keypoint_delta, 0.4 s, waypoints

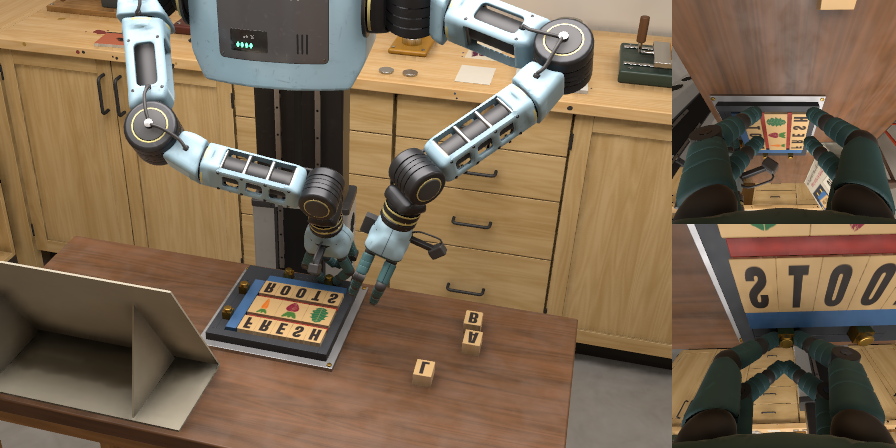R -2 944 1404, 9 93 35, -96 -2 28, 9, tips 18 -10 130, 19 15 131, -19 5 130, -19 -5 130. L 59 862 1245, -30 95 8, -28 -1 -96, 45, tips 19 31 131, 19 -31 131, -19 -31 131, -19 31 131. Base. Camera 991, 0 51 86, 100 0 0

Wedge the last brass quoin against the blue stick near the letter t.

R500509500491500502508500497t501524487i500463477m500470477r500530477 L500500500499500495501500504i500500500m500500500r500500500 B500500500
